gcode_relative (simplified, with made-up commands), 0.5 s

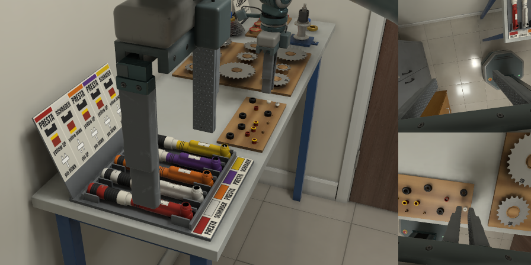R 483 -349 909, 0 1 -100, 0 -100 -1, 15. L 360 498 1253, 0 0 -100, 0 -100 0, 128. Base. Camera 180 886 1542, 32 -79 -53, -92 -38 1

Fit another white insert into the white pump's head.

T1 G91 G1 X0.7 Y0.6 Z-0.2
